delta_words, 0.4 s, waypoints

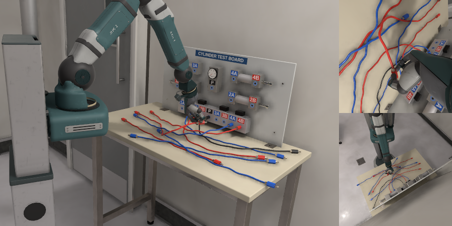R 164 450 1269, 67 69 -27, -28 57 77, 3, tips 19 34 107, 18 60 107, 7 45 63. Base. Camera 1396, 2 31 95, 100 -5 0

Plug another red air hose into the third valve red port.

R right 30 down 20 away 50 tipnear 8 ccw 15 tipleft 2 close 3t503524484i505479485m500499500 B501500501
